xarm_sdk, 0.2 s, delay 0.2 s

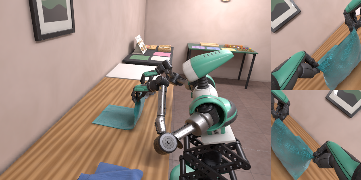R 495 -116 1010, 30 10 -95, 90 29 32, 0, tips 15 46 123, 23 54 127, 4 44 122, -12 47 122, -28 49 109. L 498 119 1012, 30 -9 -95, -91 29 -31, 0, tips 16 -42 125, 22 -53 126, 5 -51 126, -12 -47 122, -28 -49 110. Base. Camera 298 1209 1540, 18 -90 -39, -98 -21 3
right.set_servo_cartesian([495.1, -116.1, 1010.1, 161.5, -0.1, 107.8])
right.set_gripper_position(0)
right.move_thumb(14.7, 46.1, 123.4)
right.move_index(22.8, 54.2, 126.8)
right.move_middle(3.6, 44.3, 122.0)
right.move_ring(-12.5, 46.9, 121.8)
right.move_little(-27.8, 49.3, 109.1)
left.set_servo_cartesian([498.0, 118.6, 1011.7, -162.0, 0.2, -107.6])
left.set_gripper_position(0)
left.move_thumb(15.9, -42.5, 124.7)
left.move_index(22.1, -52.8, 126.4)
left.move_middle(5.3, -50.6, 125.6)
left.move_ring(-12.3, -46.7, 121.9)
left.move_little(-27.6, -48.9, 109.6)
base.move(0.0, 0.0, 0.0)

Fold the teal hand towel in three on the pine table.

right.set_servo_cartesian([495.4, -117.0, 1009.8, 161.5, -0.1, 107.8])
right.move_thumb(20.8, 79.7, 103.7)
right.move_index(18.1, 27.5, 114.0)
right.move_middle(4.6, 40.4, 119.8)
right.move_ring(-12.5, 47.4, 121.7)
right.move_little(-27.8, 49.2, 109.1)
left.set_servo_cartesian([498.3, 117.6, 1011.3, -162.0, 0.2, -107.6])
left.move_thumb(20.6, -81.2, 102.8)
left.move_index(17.8, -27.3, 113.9)
left.move_middle(4.7, -40.3, 120.1)
left.move_ring(-12.3, -47.4, 121.9)
left.move_little(-27.6, -48.8, 109.6)
